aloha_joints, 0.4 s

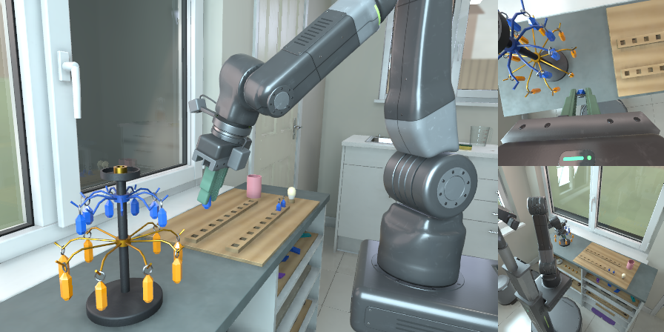R joints -38 18 113 -24 37 63, 443 152 198, 34 -5 -94, -13 -99 0, 17. Torso joints 489. Base. Camera 153 710 381, 35 -92 -19, -93 -36 3
[-0.658, 0.318, 1.976, -0.424, 0.641, 1.106, 0.15, 0.489, 0.000, 0.000, 0.000]

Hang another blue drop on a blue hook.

[-0.832, 0.410, 1.791, -0.415, 0.786, 1.252, 0.00, 0.489, 0.000, 0.000, 0.000]
